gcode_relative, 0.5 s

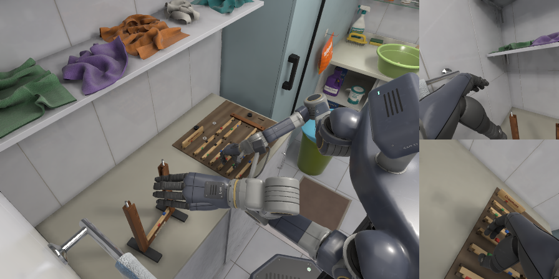R 434 -360 855, 0 0 -100, 90 -44 0, 39, tips 15 20 124, 24 73 126, 6 74 125, -10 40 66, -21 39 60. L 511 123 1321, 62 -34 -71, -78 -34 -52, 96, tips 15 12 123, 21 -106 124, 4 -106 125, -13 -107 122, -28 -104 102. Base. Camera 379 486 1852, 13 -70 -70, -98 -18 0

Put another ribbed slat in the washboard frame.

T1 G91 G1 X-31.0 Y-54.6 Z-12.5 A-0.2 B0.1 C-0.9 S38.6
